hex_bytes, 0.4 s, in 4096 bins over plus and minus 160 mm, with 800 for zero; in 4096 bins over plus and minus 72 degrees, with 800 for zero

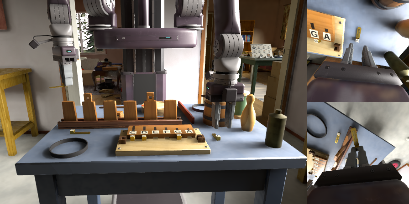R -309 140 755, 0 100 -1, -66 0 75, 11. L 203 240 598, 0 100 -1, 100 0 8, 29. Base. Camera 299, 0 28 96, 100 1 0

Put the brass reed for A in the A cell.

800800800800800800FFF8017F1831800800800B13800800800
